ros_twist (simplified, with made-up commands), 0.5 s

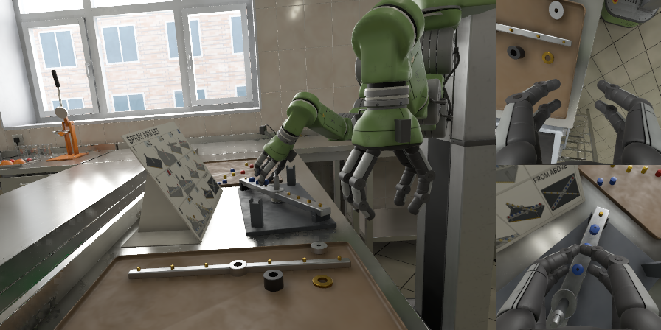R 531 104 83, 50 -35 -80, -57 -82 0, 0, tips 18 -4 147, 18 9 147, -18 22 146, -18 -24 146. L 345 610 149, 0 0 -100, -98 -18 0, 55, tips 19 36 146, 18 -35 146, -18 -36 146, -18 35 146. Base. Camera 533 1102 327, 4 -98 -20, -100 -3 -7

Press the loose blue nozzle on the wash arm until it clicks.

right_twist: {linear: {x: 0.000, y: 0.001, z: 0.031}, angular: {x: 0.00, y: 0.00, z: 0.00}}
right_gripper: {position: 0.000}
right_thumb: {thumb_x: 0.000, thumb_y: -0.009, thumb_z: 0.003}
right_index: {index_x: 0.000, index_y: 0.000, index_z: 0.003}
right_middle: {middle_x: 0.000, middle_y: -0.007, middle_z: 0.000}
right_ring: {ring_x: 0.000, ring_y: 0.007, ring_z: -0.001}
left_twist: {linear: {x: 0.000, y: 0.000, z: 0.000}, angular: {x: 0.00, y: 0.00, z: 0.00}}
left_gripper: {position: 0.055}
left_thumb: {thumb_x: 0.000, thumb_y: 0.000, thumb_z: 0.000}
left_index: {index_x: 0.000, index_y: 0.000, index_z: 0.000}
left_middle: {middle_x: 0.000, middle_y: 0.000, middle_z: 0.000}
left_ring: {ring_x: 0.000, ring_y: 0.000, ring_z: 0.000}
cmd_vel: {linear: {x: 0.000, y: 0.000}, angular: {z: 0.000}}
